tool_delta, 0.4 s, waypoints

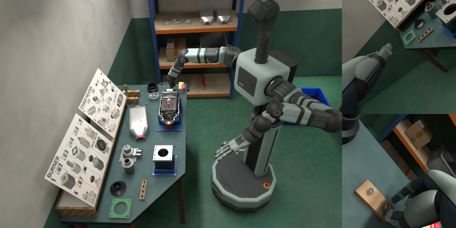R -83 1250 1643, -1 100 0, 5 0 100, 6, tips 13 26 104, 13 53 105, 5 37 63, -8 34 56. L 217 906 693, 1 100 0, 98 -1 20, 25, tips 46 -87 63, 22 -121 81, 4 -129 85, -15 -122 82. Base. Camera 2060, -5 68 73, 100 7 0

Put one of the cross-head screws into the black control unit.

R500500508500499499499t500500500i500500500m500499500r500501500 L500500500500500500499t500500500i500500499m500500500r500500500 B500500500
